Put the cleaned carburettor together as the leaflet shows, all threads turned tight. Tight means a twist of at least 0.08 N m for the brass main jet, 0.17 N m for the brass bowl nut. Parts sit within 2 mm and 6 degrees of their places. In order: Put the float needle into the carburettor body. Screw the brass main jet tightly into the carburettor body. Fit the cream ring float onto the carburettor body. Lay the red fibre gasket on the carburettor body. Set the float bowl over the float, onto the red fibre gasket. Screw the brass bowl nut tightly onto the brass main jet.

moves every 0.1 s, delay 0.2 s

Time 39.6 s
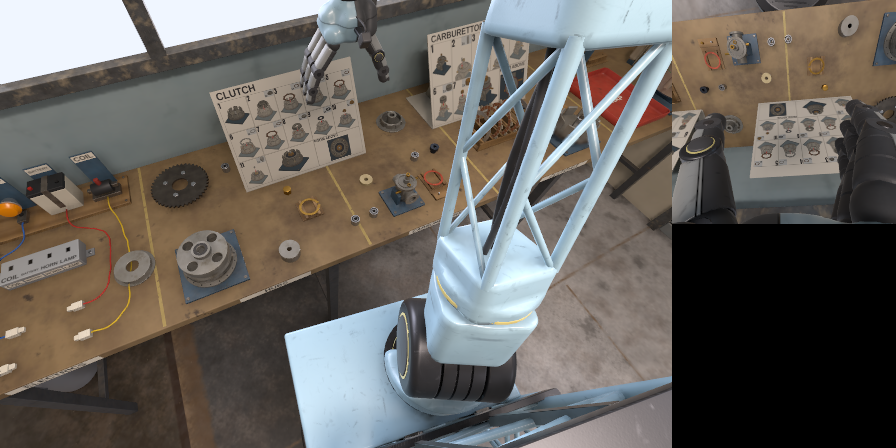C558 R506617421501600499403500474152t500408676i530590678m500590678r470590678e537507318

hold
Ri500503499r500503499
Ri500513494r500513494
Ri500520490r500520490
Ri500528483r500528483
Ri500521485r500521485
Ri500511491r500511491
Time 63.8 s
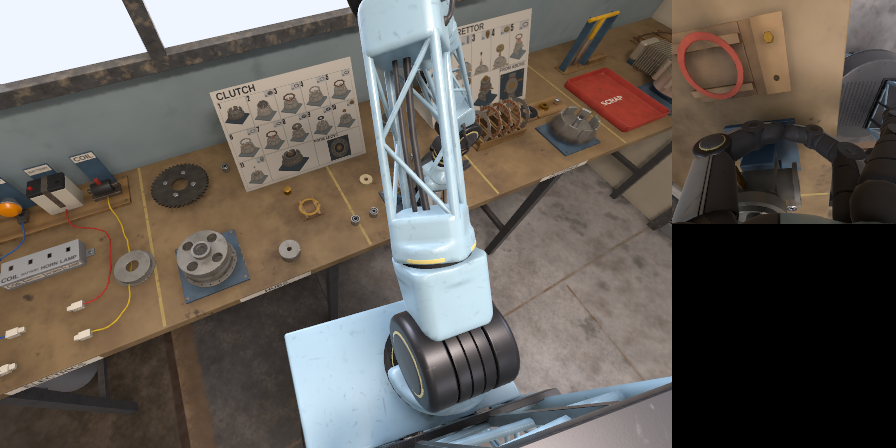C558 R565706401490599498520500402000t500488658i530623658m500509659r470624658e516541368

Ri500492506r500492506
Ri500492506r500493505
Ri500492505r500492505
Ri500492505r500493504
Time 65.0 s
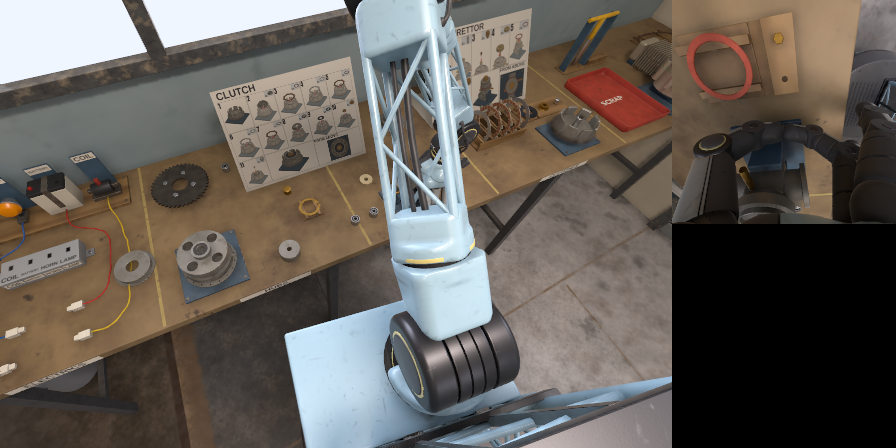C558 R564706403490599498520500402000t500488658i530601674m500509659r470600674e515542368

R499501503
hold
hold
hold
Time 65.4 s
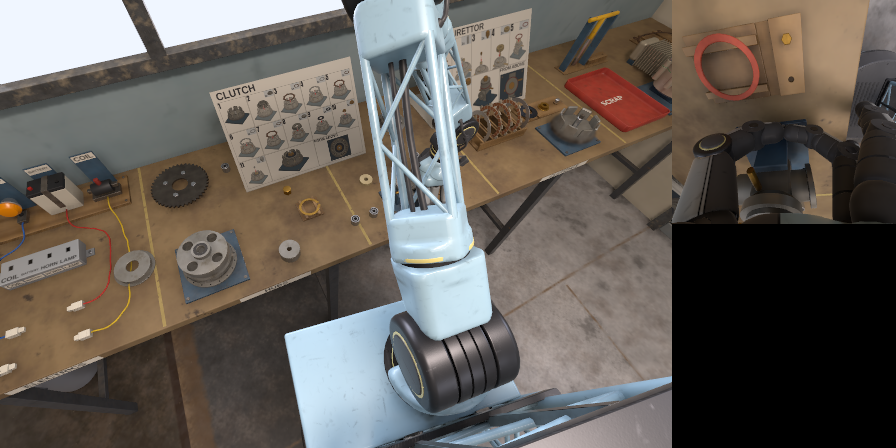C558 R564706405490599498520500402000t500488658i530601674m500509659r470601673e515543369

hold
R500498500
R500496500
R500495500
R500495500
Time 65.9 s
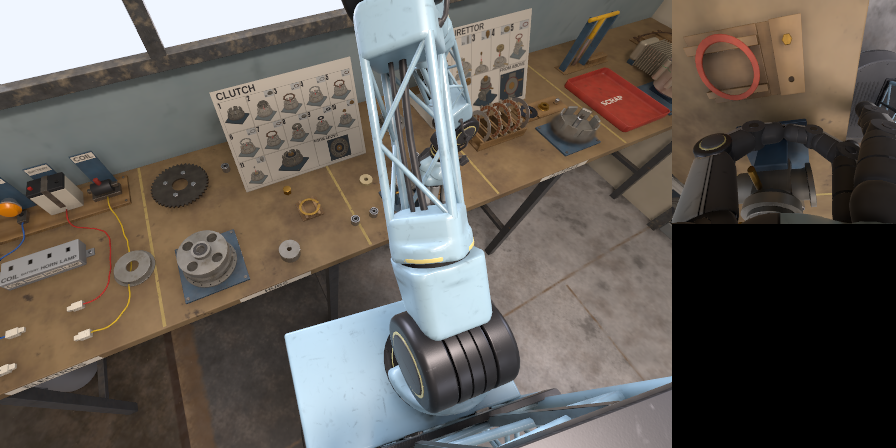C558 R564705404490599498520500402000t500489658i530601674m500508659r470600673e515543368

hold
hold
hold
Rt500501499i500502499m500497499r500502499
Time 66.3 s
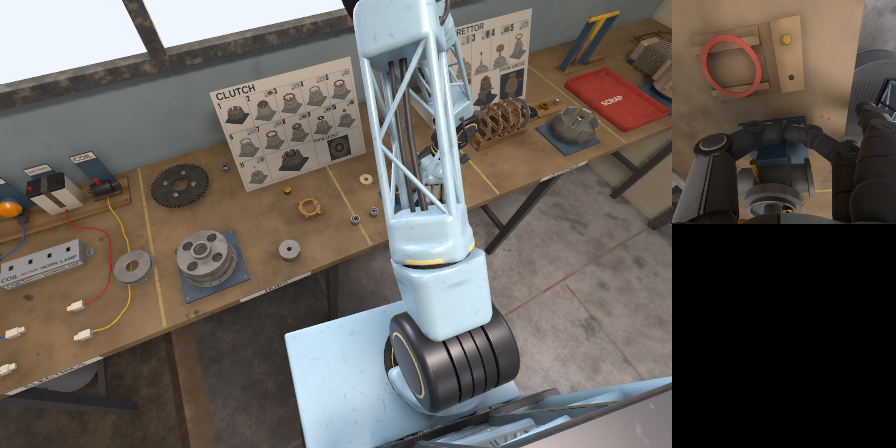C558 R564704404490599498520500402000t500489658i530601674m500508659r470600673e515542367

Rt500498499i500511493m500502500r500511494
Rt500494500i500518488m500507501r500520488
Rt500493500i500519487m500508501r500516489
Ri500515489r500514489
hold
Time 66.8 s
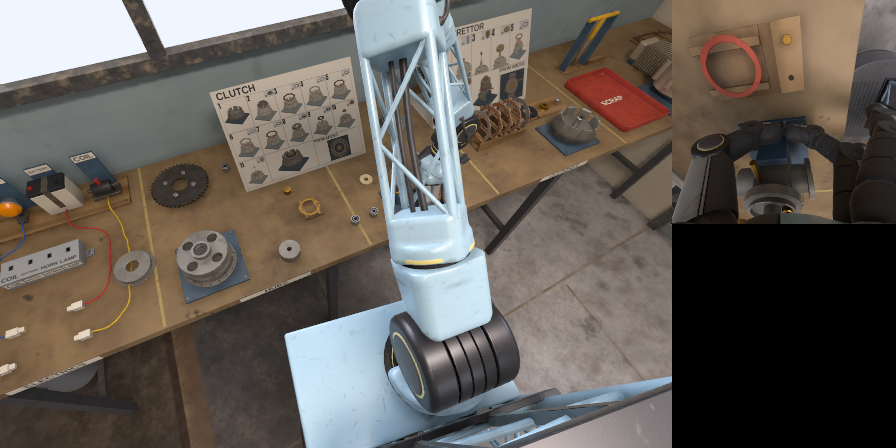C558 R564704405490599498520500402003t500486657i530613666m500512659r470615665e515542367

hold
R500499500
hold
hold
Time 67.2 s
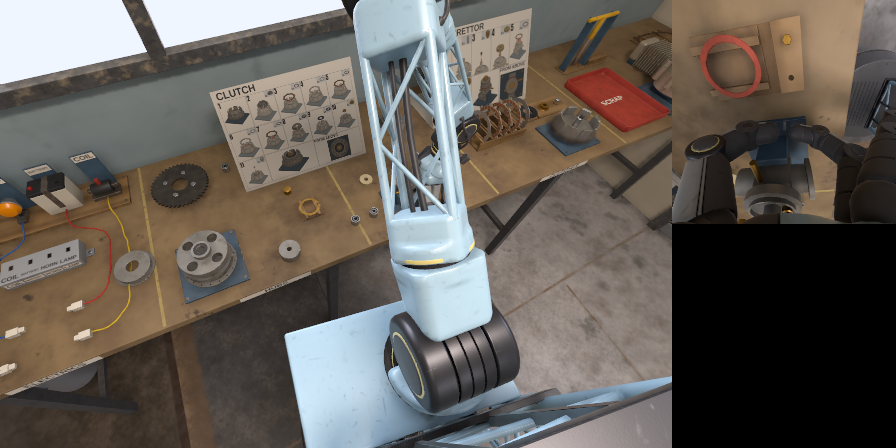C558 R564704405490599498520500402012t500482657i530625657m500517660r470624657e515541367

hold
R502503499501499497500
R503504498501498495500
R501505499501499496500
R501504500
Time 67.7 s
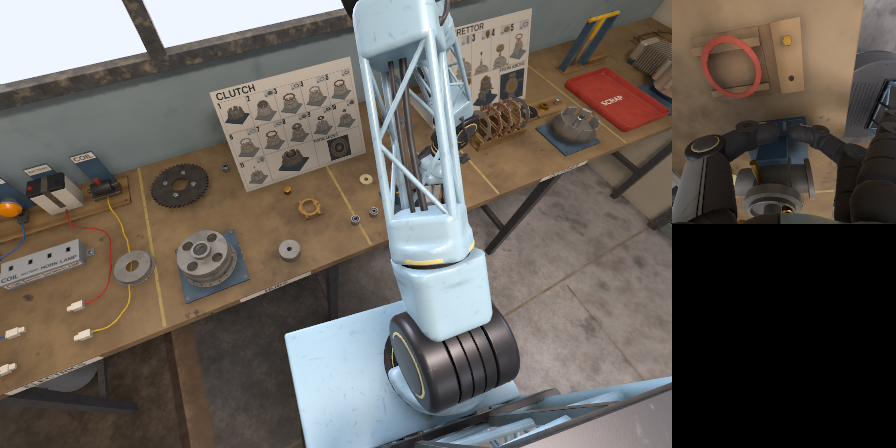C558 R565704404492600498521500402012t500481657i530625657m500517660r470624657e514542367

R501504500
R500503500
hold
Rm500502502
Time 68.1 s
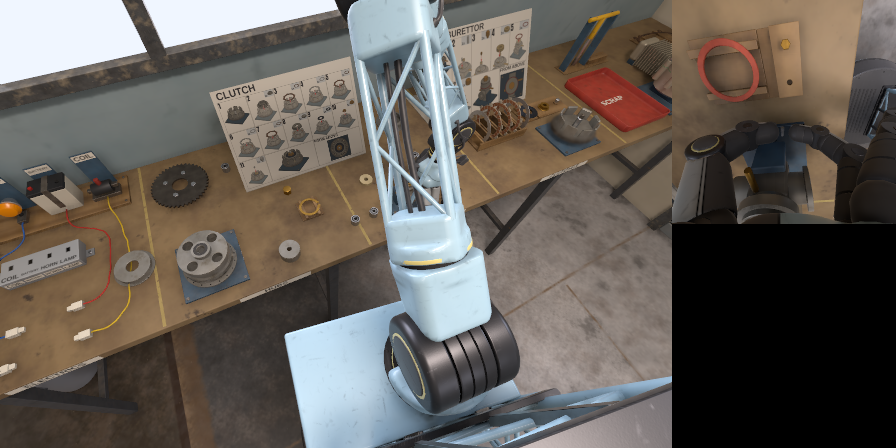C558 R565706404495600499522500402011t500481657i530625657m500516659r470624657e513542368

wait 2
R499502502m500503503
R498502503
R498502503
R497502503m500503503
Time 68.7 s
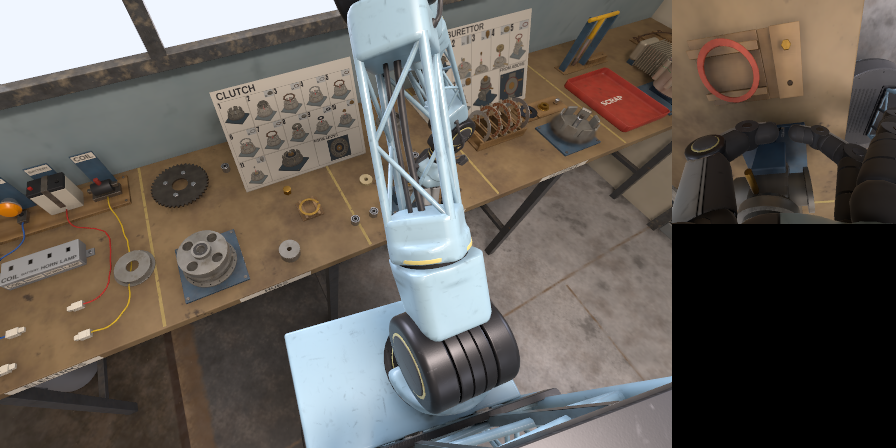C558 R565706405495600499521500402012t500481658i530625657m500516659r470624657e512543368

Rm500503503
hold
R499502500m500502503
hold
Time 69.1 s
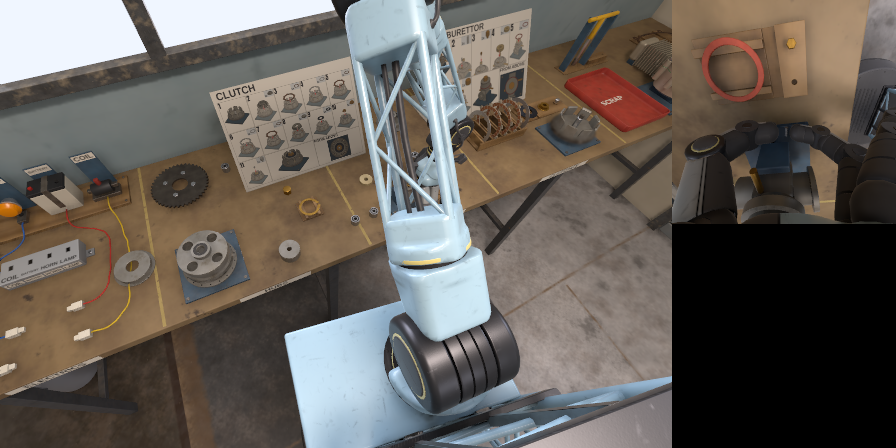C558 R565706405495600499522500402012t500481658i530625657m500517660r470624657e512543368

Rt500502500m500500502
R499502500t500505500m500496501
R499501500m500495500
Rt500504500m500495500
Rt500504500m500495500
Rm500496500
Rt500504500m500496500
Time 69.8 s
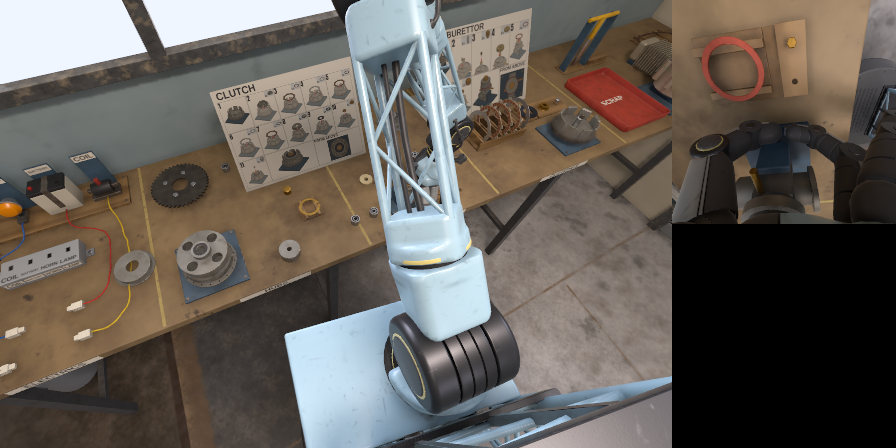C558 R565706405495600499522500402002t500486658i530625657m500511660r470624657e512543368

Rt500504500
Rt500501499i500499501m500497499r500498501
R500501500t500501498i500495504m500496497r500493506
Rt500502498i500493506m500495497r500493506
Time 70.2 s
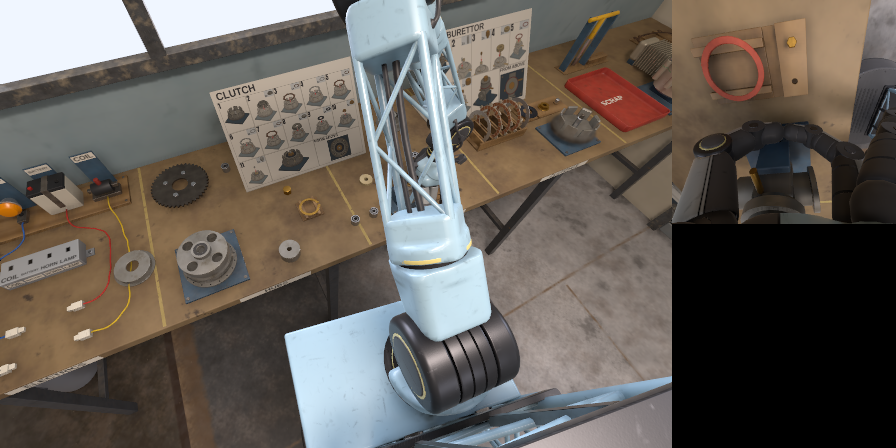C558 R565706405495600499521500402000t500489658i530625657m500509660r470624657e512543368

Ri500493506m500496498r500493506
Ri500492506r500492506
R500500500i500494504r500492506
R500498500
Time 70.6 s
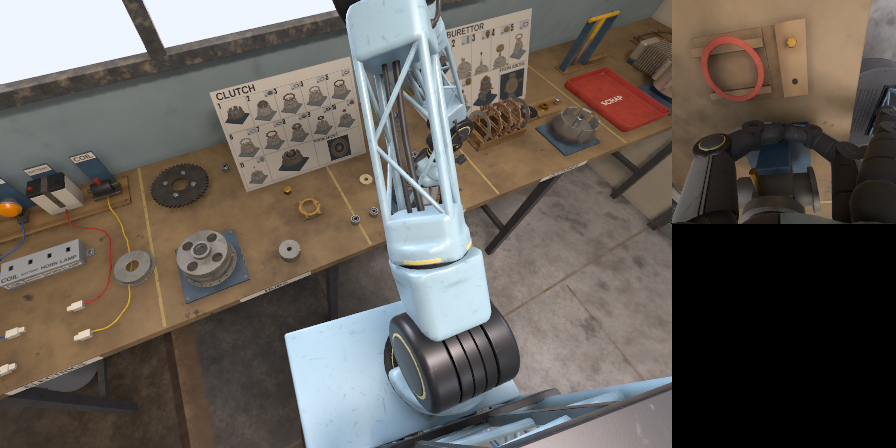C558 R565706405495600499521500402000t500488658i530618663m500508660r470616664e512543368

R500496500i500495503r500495503
R500494500i500494504r500498501
R500494500i500494504r500498501
R500496500r500497501
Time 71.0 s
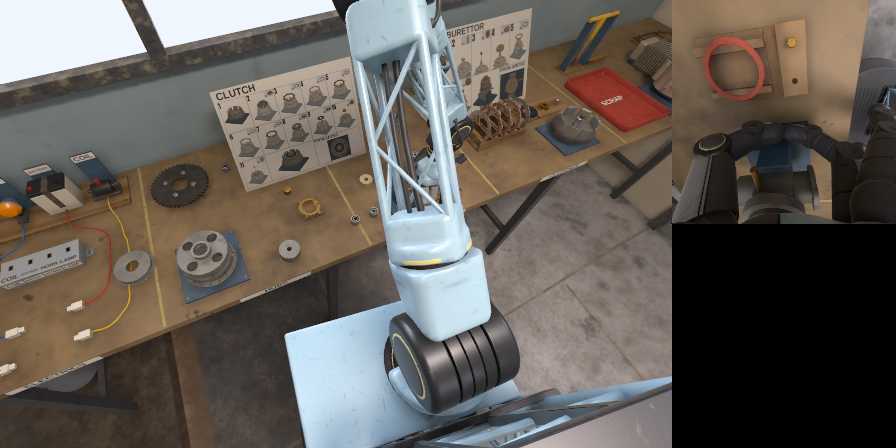C558 R565705405495600499521500402000t500488658i530612667m500508660r470609669e512542367

hold
hold
R504499501
R509498501
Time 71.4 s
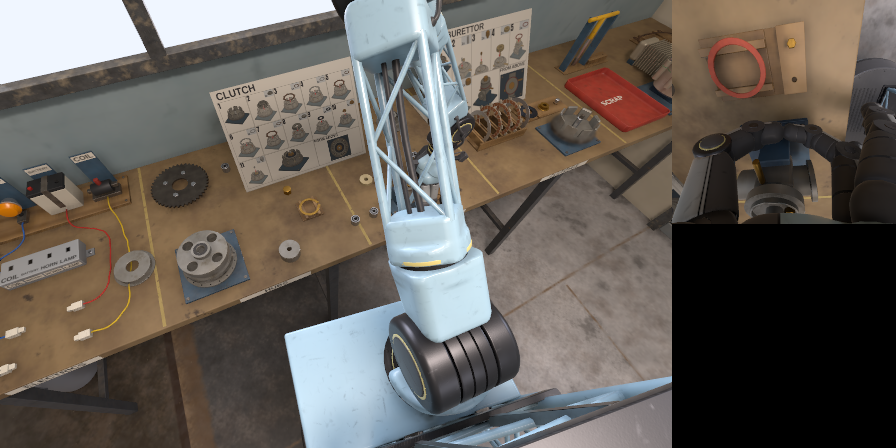C558 R565704405495600499522500402000t500488658i530606671m500508660r470605671e512541366

R514497503
R518494504
R519488505500498499500
R518482505500496498500
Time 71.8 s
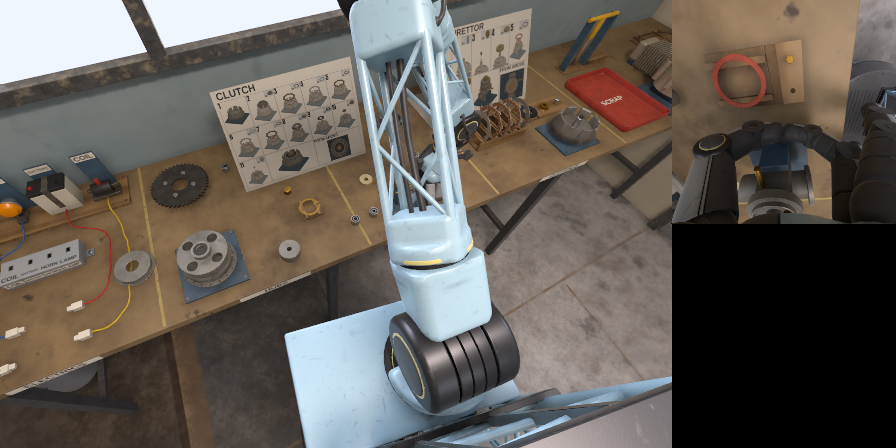C558 R569703406495600499522500402000t500488658i530606671m500508660r470605671e513542367

R513473504500491498500
R508466502501485498500
R503461501501478498500
R498460499501473497500
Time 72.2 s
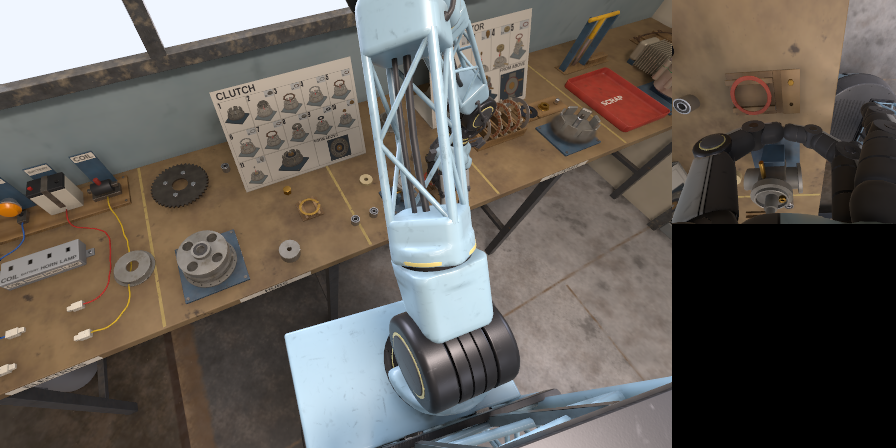C558 R576693408497600499531500405000t500488658i530606671m500508660r470605671e515539364

R493462498502468497500
R490465495503464496500
R486471494505462495500
R483478495508461495500
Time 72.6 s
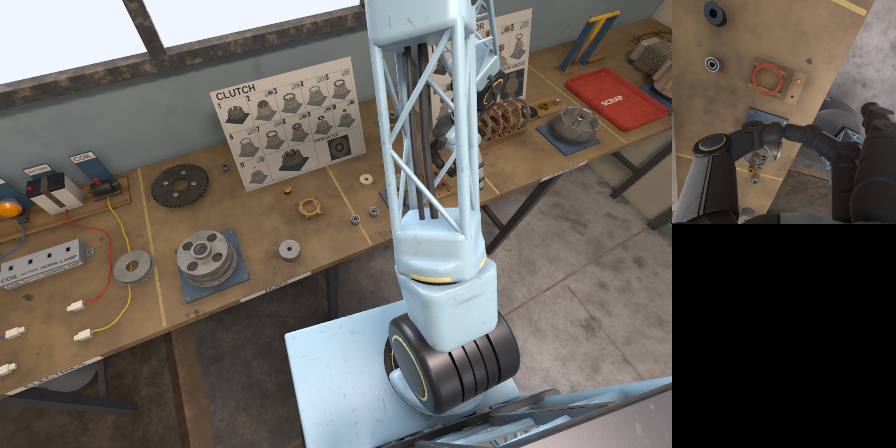C558 R575677407501600502569500427000t500488658i530606671m500508660r470605671e516526351

R483485495510464495500
R485489495512468496500
R487493496511474498500
R492496496509482499500e523489480
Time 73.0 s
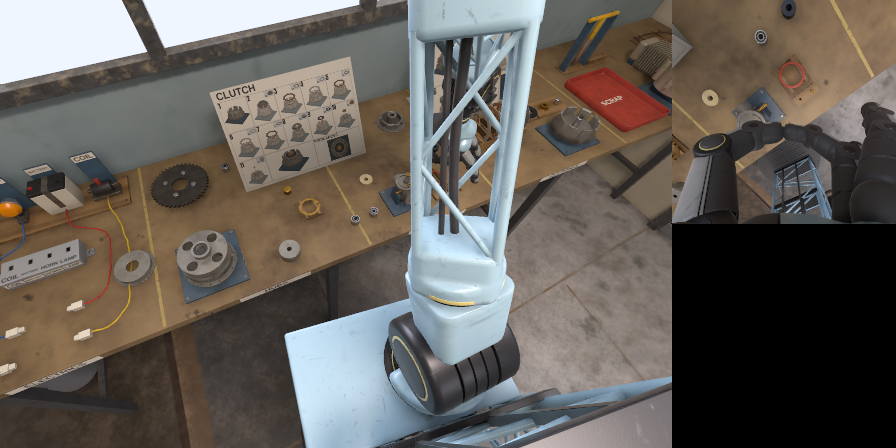C558 R568668406504599517597500475000t500488658i530606671m500508660r470605671e522514332

R496499497508488501500e517494487
R496499498507490501500e517496490
R497499497506490501500e518496491
R496499498506489501500
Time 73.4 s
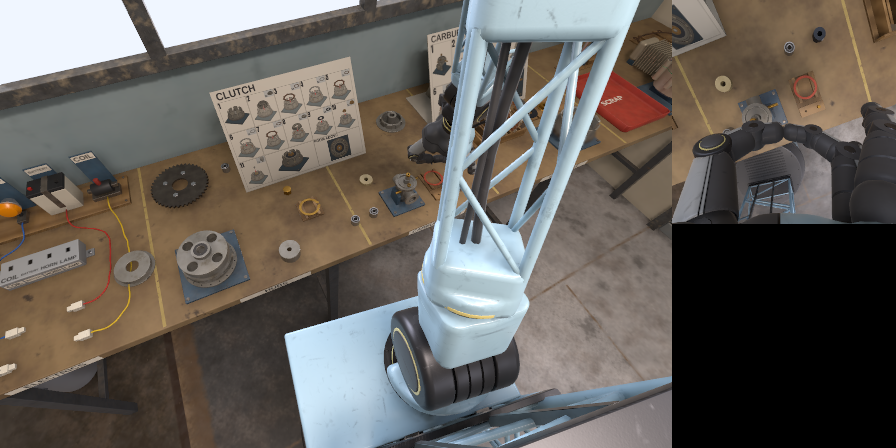C558 R564666405499595531600500503000t500488658i530606671m500508660r470605671e534508321

R496500497507489501500e518497492
R497500497507490501500e516498493
R497500497507491502500
R497500498507492502500
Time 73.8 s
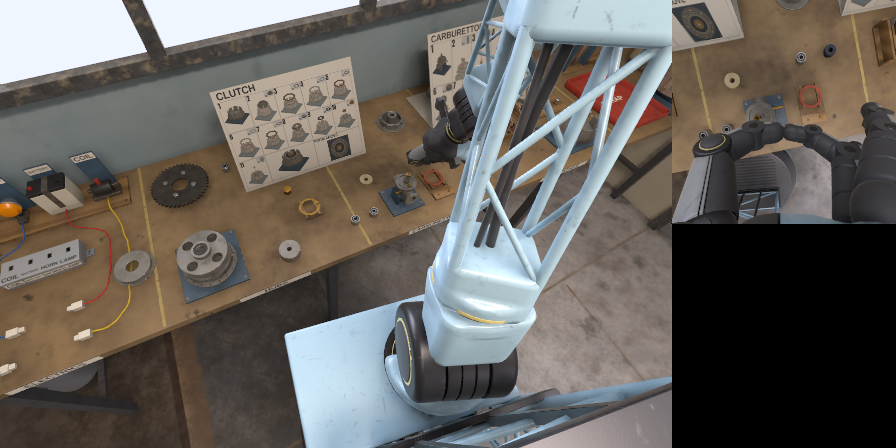C558 R562666404493592539598500517000t500488658i530606671m500508660r470605671e540507318

R497500498507492503500
R497500498507492503500
R497500498507491502500e512501502
R497500498507491502500
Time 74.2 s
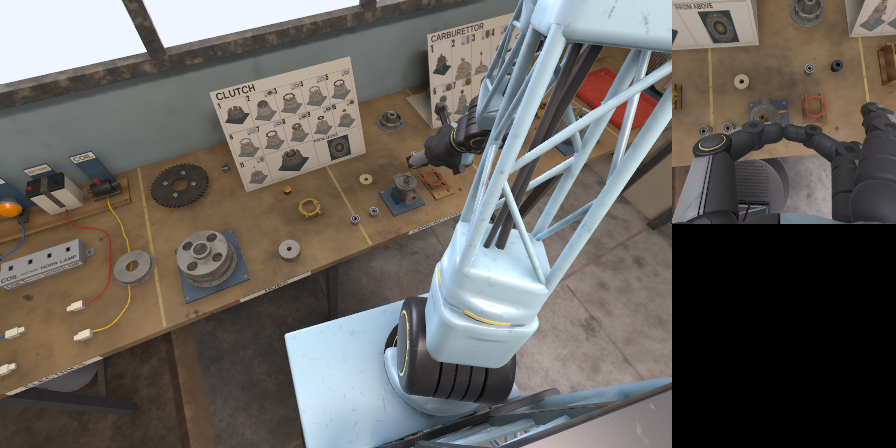C558 R560666403485587547596501529000t500488658i530606671m500508660r470605671e546506317

R497500498508492503500
R495503498511489506500
R495505497515486509500
R495506497518485511500
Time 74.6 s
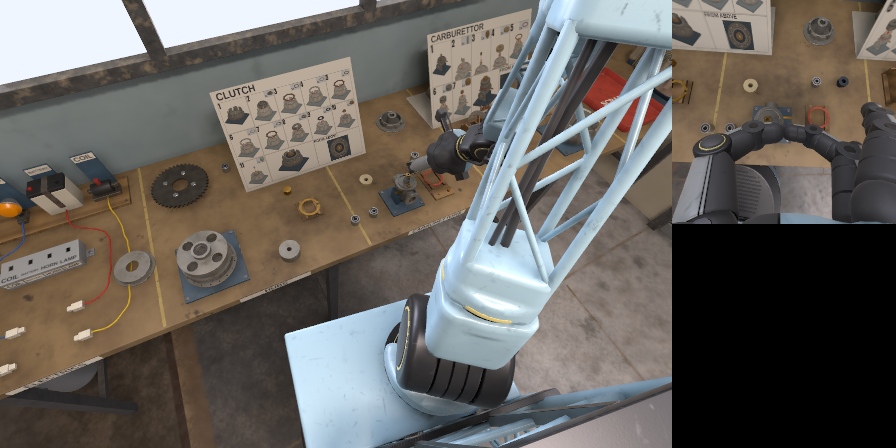C558 R558666403475580554591500542000t500488658i530606671m500508660r470605671e550507318

R494507497518486512500
R494508497517488512500e542531542
R495510497516491513500
R496510497515493514500
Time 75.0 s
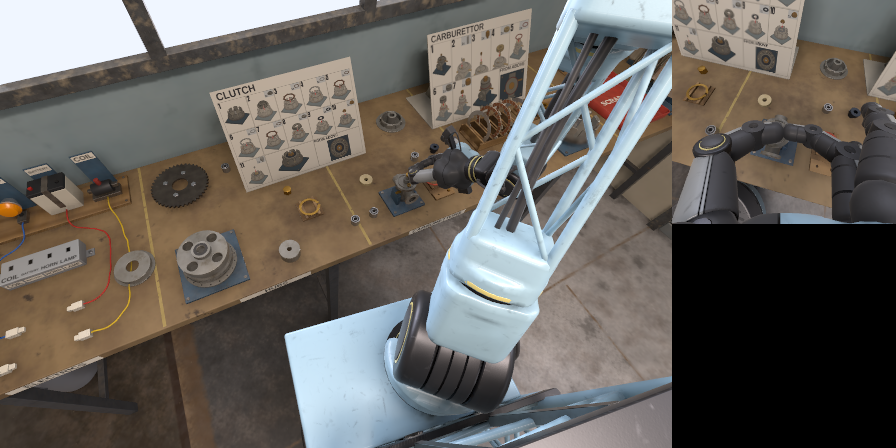C558 R555668402450557566579499561000t500488658i530606671m500508660r470605671e565518336

R496511497514494514500
R497511497513495513500
R498511498511497511500
R498509499508498508500
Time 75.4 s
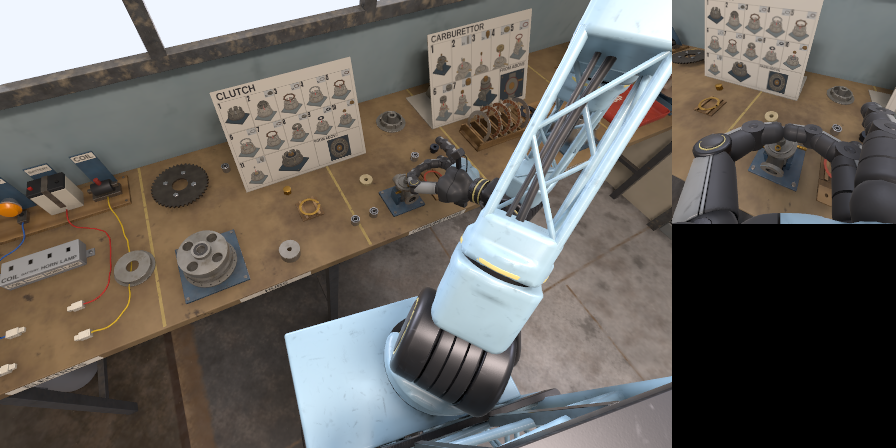C558 R554672401438535570575499567000t500488658i530606671m500508660r470605671e579530348

R499506499505499506500
R499504499503500504500
R499503499
hold
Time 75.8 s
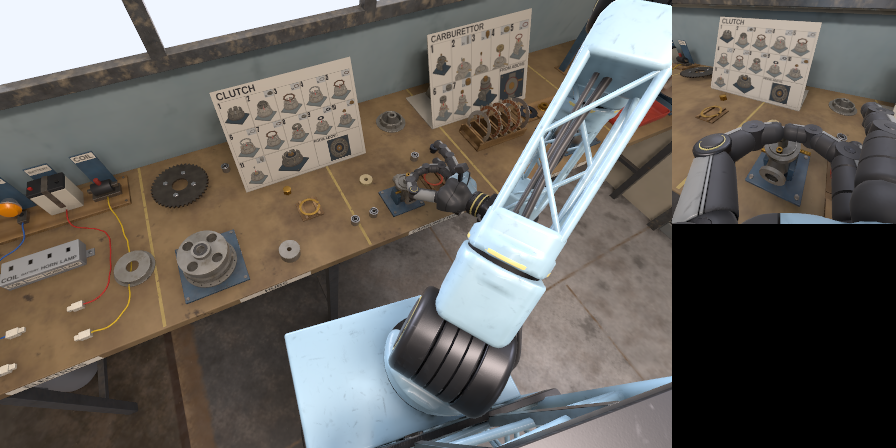C558 R553675401433520572573500568000t500488658i530606671m500508660r470605671e592545357

hold
hold
R499504500502500502500
R499507500503500503500
R499510501503500504500
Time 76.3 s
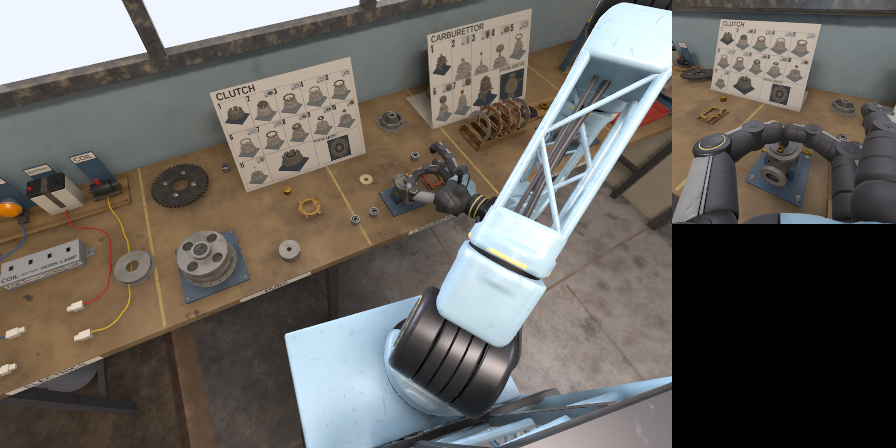C558 R553675401433519572573500568000t500488658i530606671m500508660r470605671e594548358

R498510500503500503500
R498508500503500503500
R500507500
R500505500501500501500
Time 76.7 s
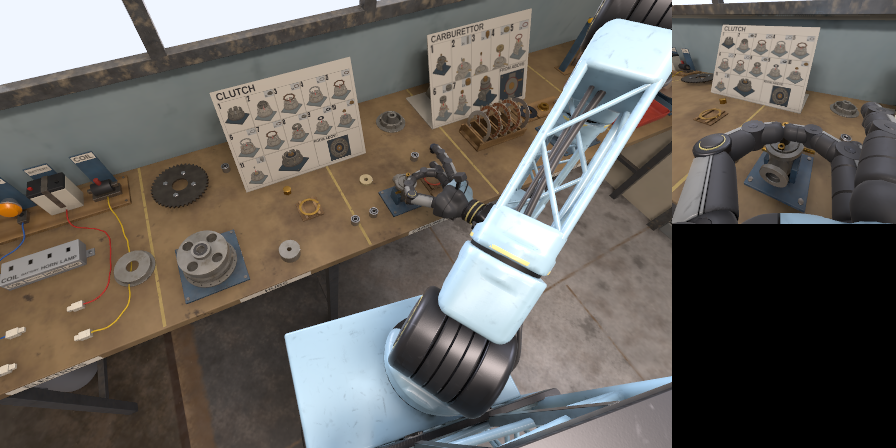C558 R552679401433512573573500568000t500488658i530606671m500508660r470605671e599556362

R500503500
R500502500
hold
hold
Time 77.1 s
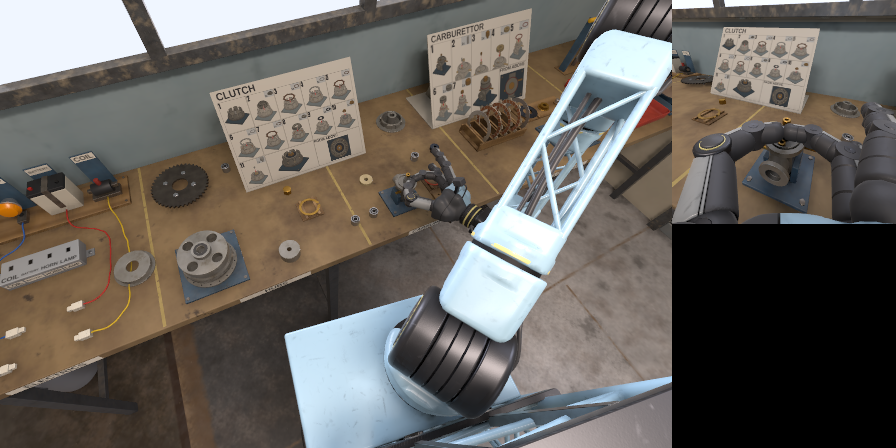C558 R552681401432510573573500568000t500488658i530606671m500508660r470605671e600559363

hold
R499502500
R499504500
R500504500
R500503499
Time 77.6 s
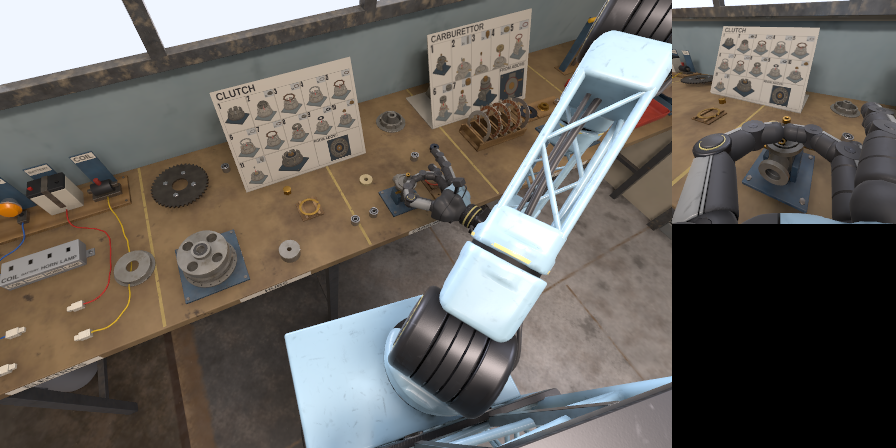C558 R552682401432510573573500568000t500488658i530606671m500508660r470605671e601560364

hold
R500501500
hold
hold
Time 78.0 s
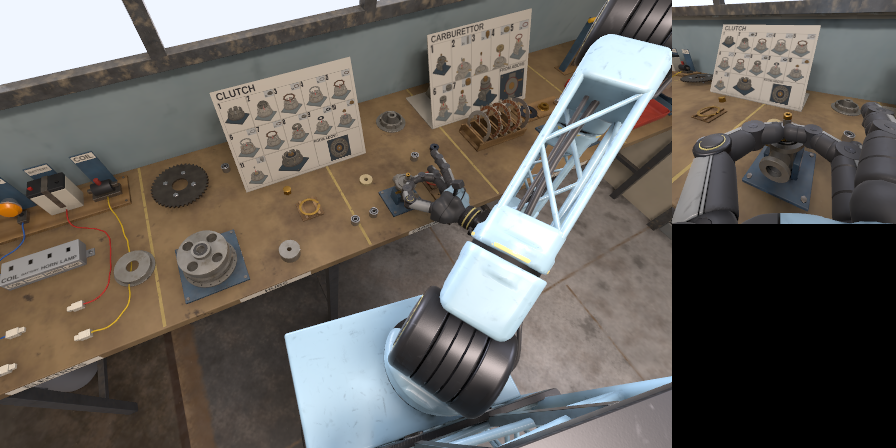C558 R552683401432510573573500568000t500488658i530606671m500508660r470605671e601561364

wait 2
R500501500
hold
R500501500
R500501500
R500501500
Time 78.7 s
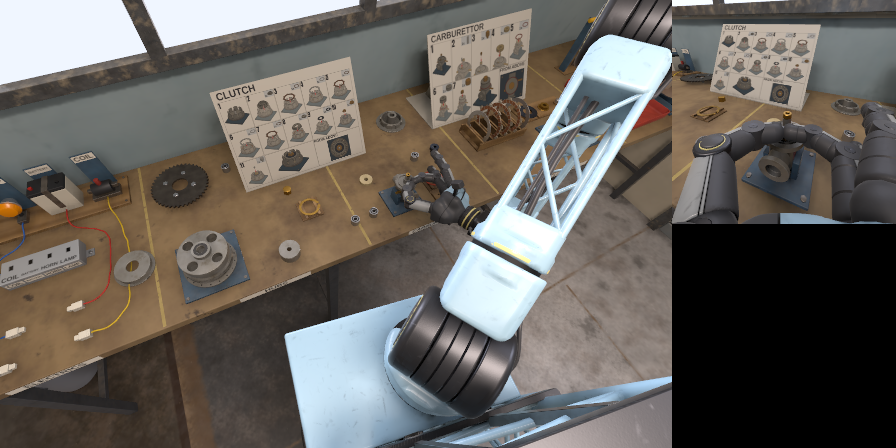C558 R552683401432510573573500568000t500488658i530606671m500508660r470605671e601561364

R500501500
R500501500
R500502500
hold
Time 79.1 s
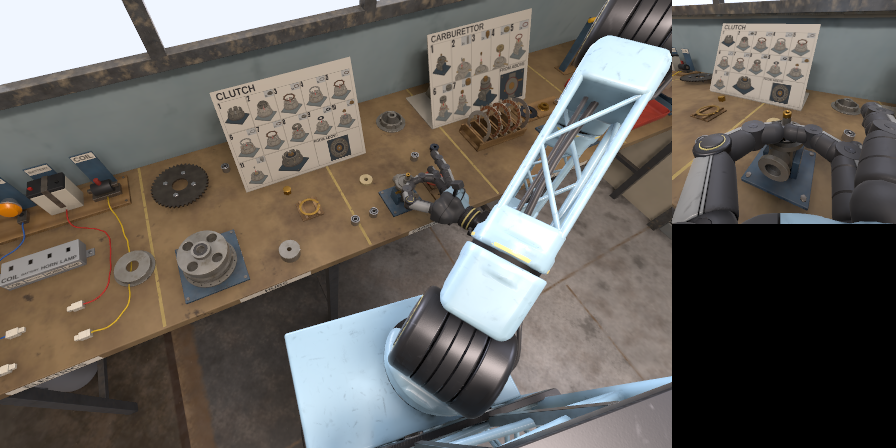C558 R552684401432510573573500568000t500488658i530606671m500508660r470605671e601562364

hold
Rt500502499r500501500
Ri500501499m500497499r500502499
Ri500502498r500503498
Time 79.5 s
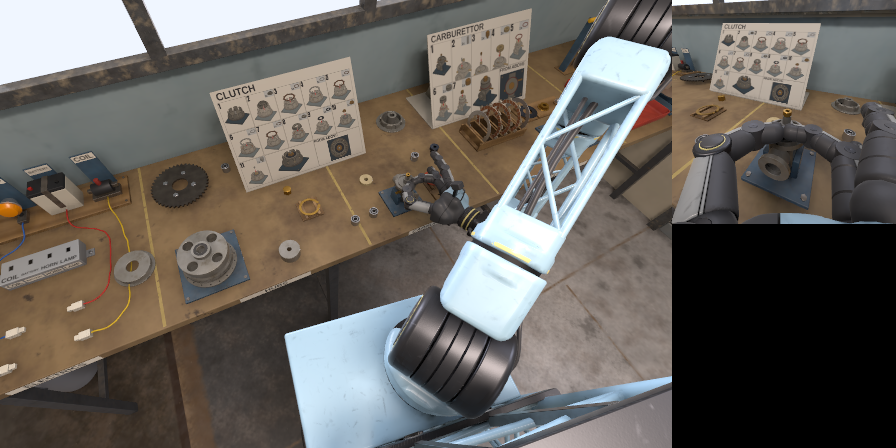C558 R552684401432510573573500568000t500488658i530606671m500508660r470605670e602562364

Ri500503498r500503498
Ri500503498
hold
hold
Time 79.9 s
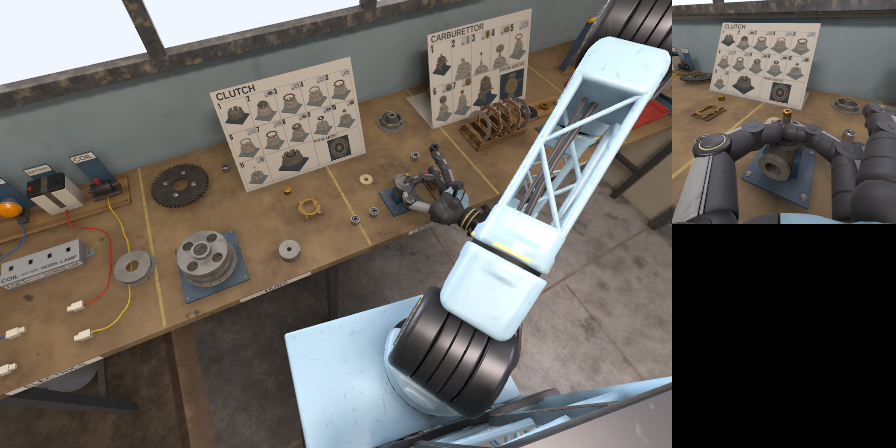C558 R552684401432510573573500568000t500488658i530609669m500508660r470608669e602562364

Rt500501500m500499500
Rt500499500i500499501m500501500r500499500
hold
Rt500498500m500501500
Rm500501500r500501500
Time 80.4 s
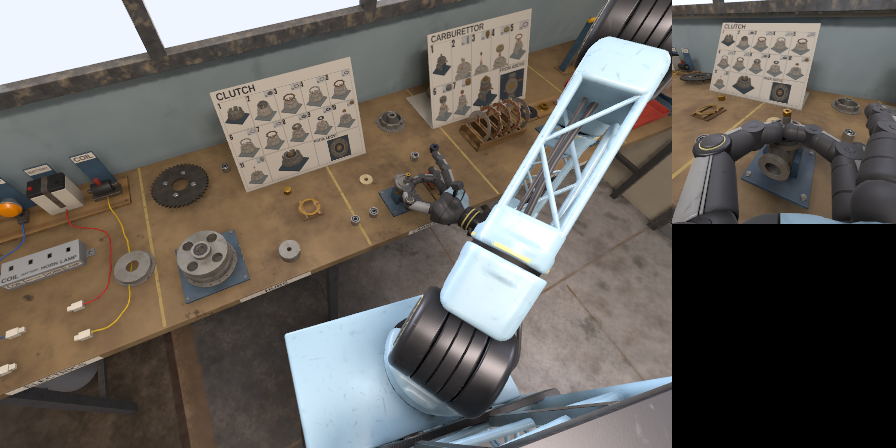C558 R552684401432510573573500568000t500487658i530609669m500509660r470608669e602562364

Rt500496500m500503500
Rt500492500i500504497m500507500r500505497
Rt500490501i500510493m500508500r500510494
Rt500494500i500512491r500511492
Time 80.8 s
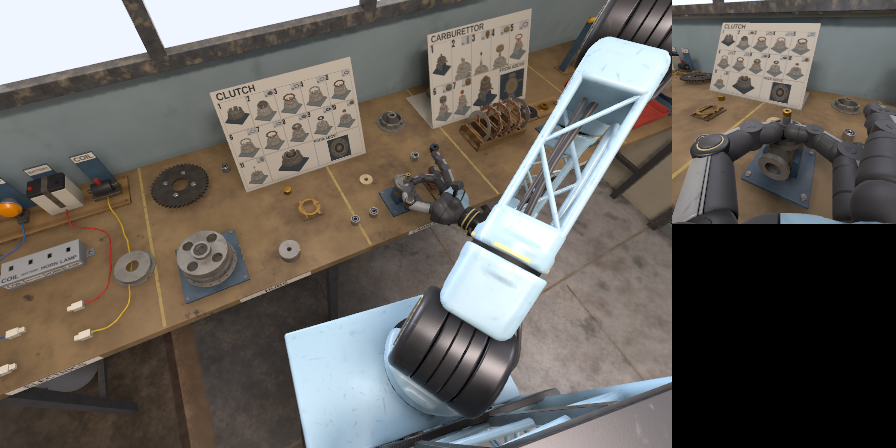C558 R552684401432510573573500568005t500484658i530609669m500512660r470610668e602562364

Rt500499500i500511492r500509493
Ri500507494r500505496
Rt500502500r500505496
Ri500502498r500505496
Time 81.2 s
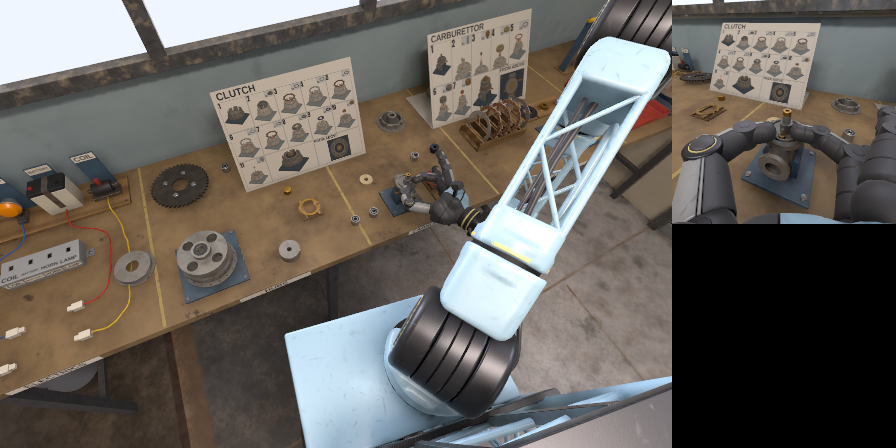C558 R552684401432510573573500568016t500479658i530623659m500518660r470619662e602562364

Rr500503497
hold
hold
R500495499500499500500t500498500m500501500
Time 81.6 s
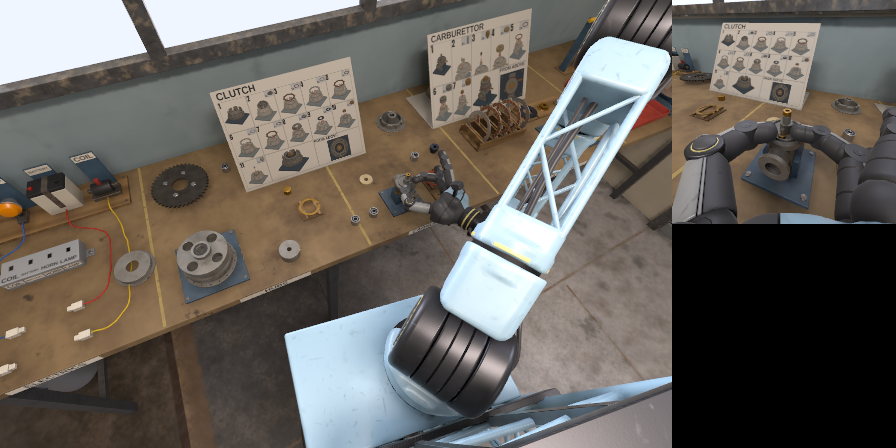C558 R552684401432510573573500568015t500480658i530624657m500518660r470624658e602562364

R500490499
R501483499498499497500
R503478499495498495500
R504477500492496492500e463453483
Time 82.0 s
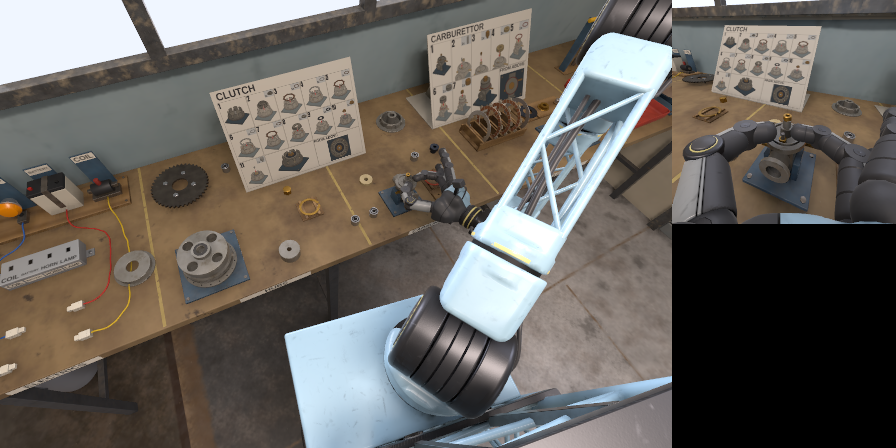C558 R552680400432512572573500569017t500478658i530625657m500519660r470625657e599556362

R506478502491494490500e456451480
R506478503490492488500
R509480503488489485500
R511484505487486482500
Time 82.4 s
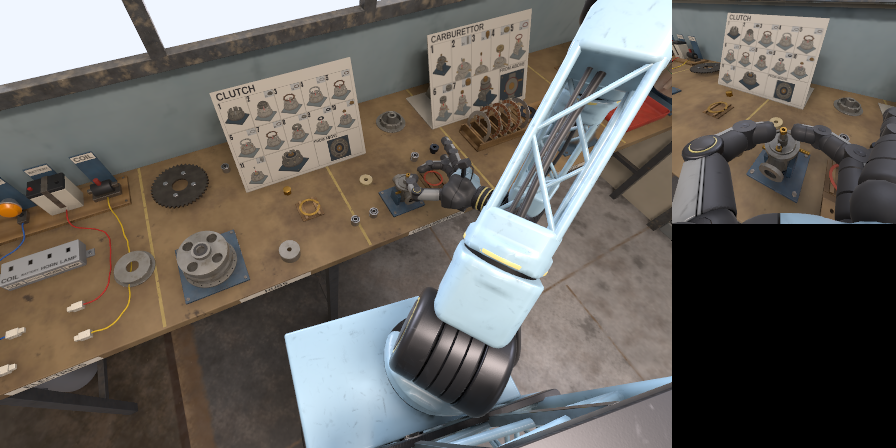C558 R554672400429528565568500574017t500478658i530625657m500519660r470625657e587541356

R512486507486484480500
R514488508487481477500
R516489509488477474500
R516492510490474473500
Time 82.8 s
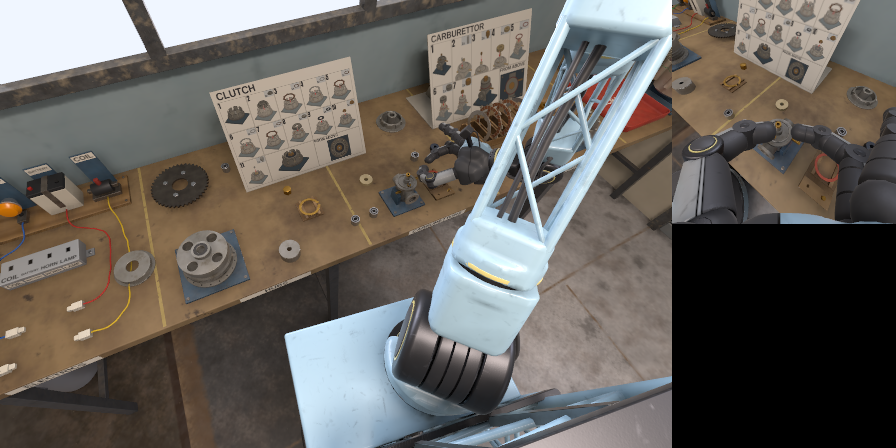C558 R559666402429557541550500586017t500478658i530625657m500519660r470625657e570524344

R516494510493470472500
R516496508496466471500
R517497508500461470500e465497502
R517498507504456472500e468496499
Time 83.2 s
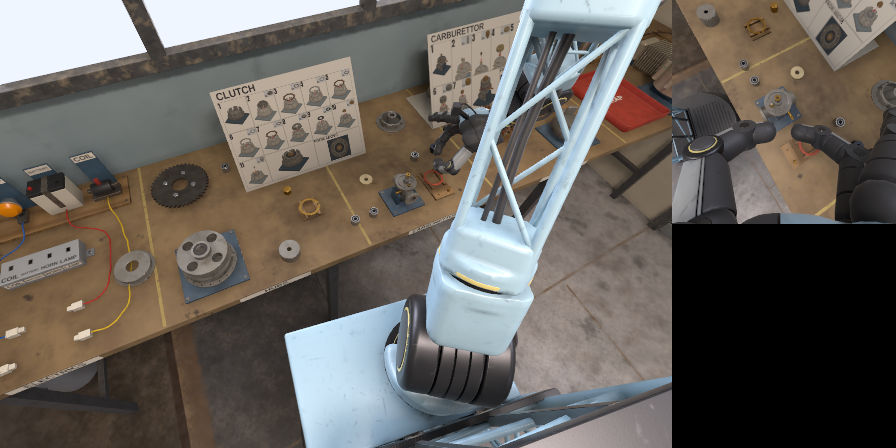C558 R568663405453588503505499600018t500478658i530625657m500519660r470625657e552518340

R516500506507453477500
R516501504509452481500
R516503503510451485500
R515503502509451490500
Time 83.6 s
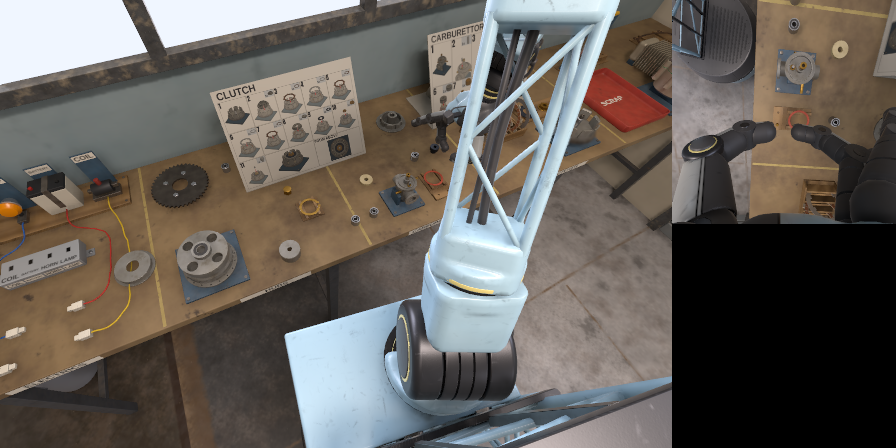C558 R577663407488599493441499581018t500478658i530625657m500519660r470625657e543516338

R514504502506453494500
R514504502503455497500
R512505502501456499500
R511505502501457500500
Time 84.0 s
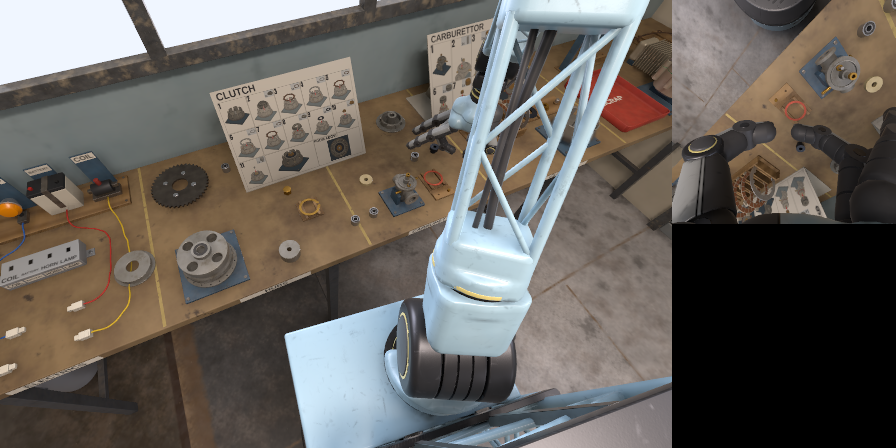C558 R583665408500600499403500523018t500478658i530625657m500519660r470625657e547514334

R509506501500457500500e515503501
R507507501500456500500e514503502
R504511501500455500500
R504515501500456499500
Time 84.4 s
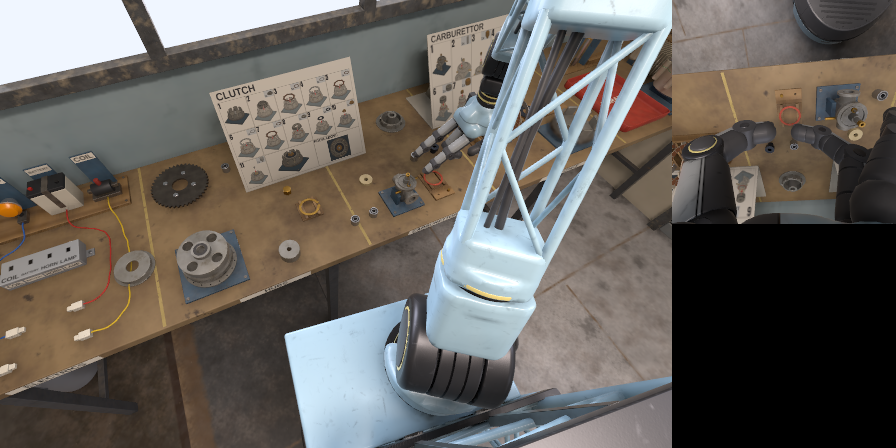C558 R587667409500600500406500466018t500478658i530625657m500519660r470625657e553515335

R502515501501464500500
R500512500501476500500
R500510499500484500500
R500510500500486500500
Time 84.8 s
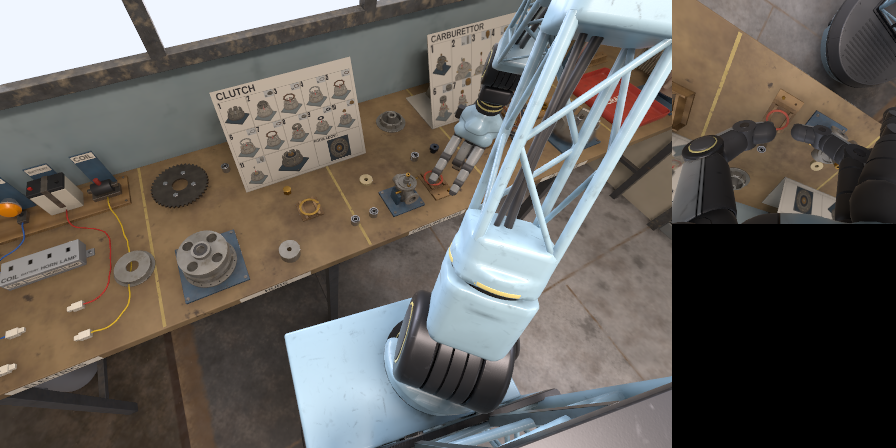C558 R589672409500600500441500419018t500478658i530625657m500519660r470625657e561517336

R500510500500486500500e514505502
R500513499500485500500e525507500
R500519499500484500500e535511501
R500524500500483500500e538514504
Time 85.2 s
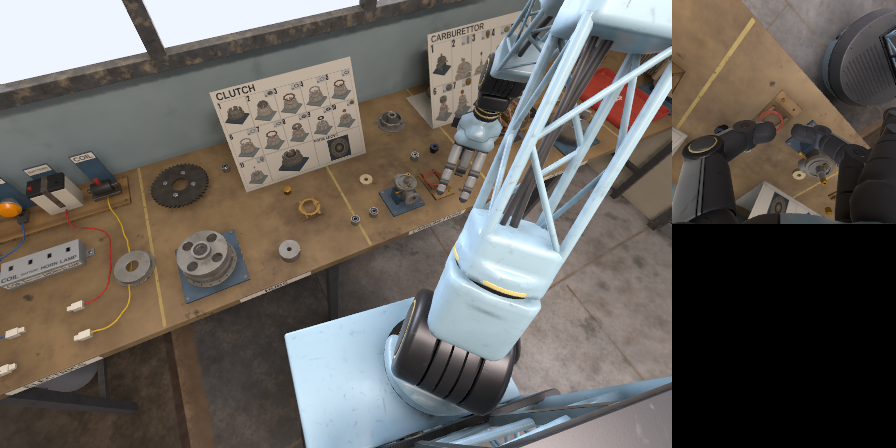C558 R588677409500600500460500408018t500478658i530625657m500519660r470625657e565519338

R500526501501485500500e534516507
R500528501501488500500e527518511
R500528500500492500500e521518512
R499524500e518516510
